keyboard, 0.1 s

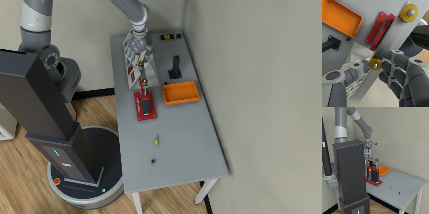R -74 921 876, 0 100 0, -80 0 -61, 25, tips 0 -25 176, 30 19 178, 0 23 178, -30 20 177. Base. Camera 1981, 2 84 55, 100 -3 0

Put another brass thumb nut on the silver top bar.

> e11 x3 thumb 0 -2 0 middle 0 3 1
